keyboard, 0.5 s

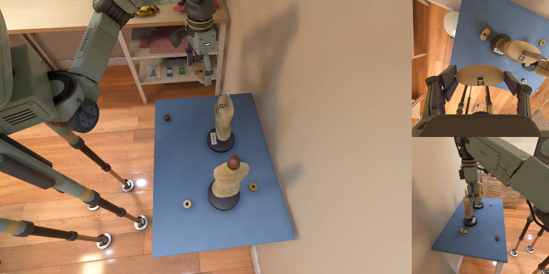R -11 443 502, 0 100 0, 43 0 -90, 93. Base. Camera 1518, 1 86 51, 100 -1 0

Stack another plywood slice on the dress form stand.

> d64 r27 s68 e18 x5
